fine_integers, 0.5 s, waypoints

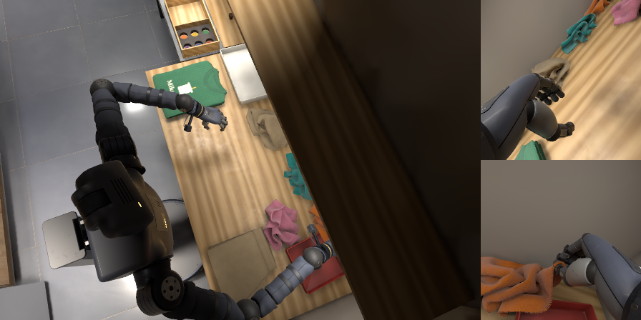R 757 -319 917, 44 12 -89, 89 -21 41, 0, tips 16 49 121, 22 59 127, 3 53 125, -12 49 122, -27 53 108. L 441 338 923, 8 -4 -100, -90 42 -9, 50, tips 15 -14 124, 21 -79 125, 4 -79 125, -13 -79 122, -28 -81 110. Base. Camera 258 -191 2136, 18 27 -95, 92 -38 7
75697,-31889,91665,22206,18365,6366,0,1602,4874,12144,2176,5870,12655,330,5348,12469,-1233,4896,12200,-2692,5327,10844,44142,33821,92345,-16663,26118,-1199,4967,1533,-1428,12408,2125,-7904,12517,408,-7886,12524,-1280,-7910,12181,-2778,-8110,10963,0,0,0

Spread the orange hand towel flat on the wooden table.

74886,-30126,93215,21564,18710,5973,0,1766,5957,11657,2007,4279,12059,394,4920,12277,-1233,4956,12197,-2701,5331,10843,44185,33876,92367,-16665,26115,-1207,4992,1547,-1403,12408,2122,-7923,12518,412,-7893,12521,-1276,-7842,12185,-2774,-8128,10960,0,1,0
